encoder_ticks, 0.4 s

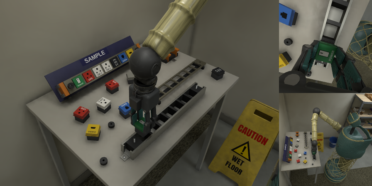R joints 125 24 49 123 -72 -54 -4, 576 -24 954, -1 0 -100, -100 8 1, 42. Torso joints 654. Base. Camera 278 399 1523, 45 -61 -65, -79 -61 2
3466,2324,2606,3444,1225,1433,2002,42,654,0,0,2048

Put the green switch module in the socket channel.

3463,2320,2604,3445,1220,1438,2005,37,654,0,0,2048
